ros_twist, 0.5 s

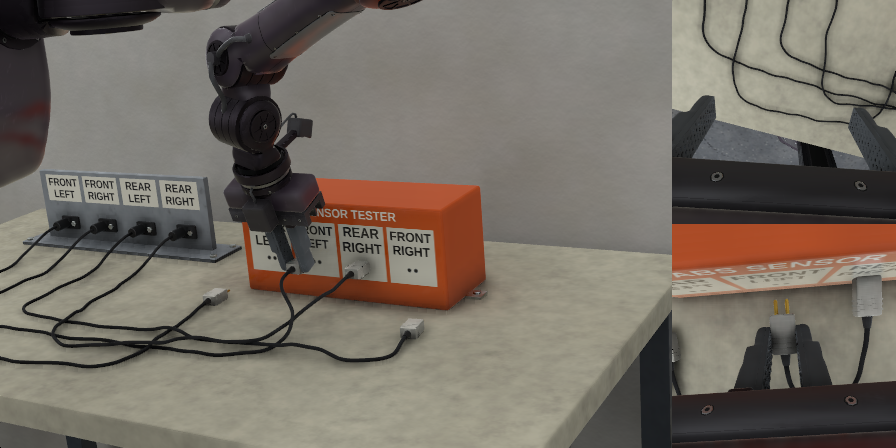R 539 -173 68, 34 -7 -94, -21 -98 0, 19. L 514 223 304, 0 0 -100, 0 -100 0, 110. Camera -714 -680 496, 91 32 -27, 31 -95 -10

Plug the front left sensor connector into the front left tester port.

right_twist: {linear: {x: 0.008, y: 0.000, z: -0.014}, angular: {x: 0.00, y: 0.00, z: 0.00}}
right_gripper: {position: 0.000}
left_twist: {linear: {x: 0.000, y: -0.002, z: 0.000}, angular: {x: 0.00, y: 0.00, z: 0.00}}
left_gripper: {position: 0.110}
